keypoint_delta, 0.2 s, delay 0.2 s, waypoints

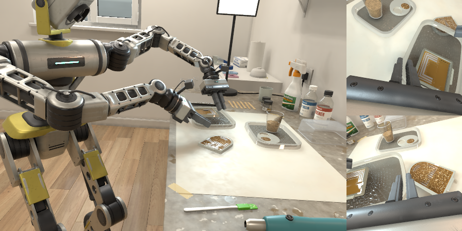R 134 328 864, 86 50 10, 11 0 -99, 9. L 216 329 1050, 29 70 -65, -91 0 -41, 10. Camera 381, 2 34 94, 100 -6 0

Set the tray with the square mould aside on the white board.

R499529515500497497499497515 L494526519512502507494501500
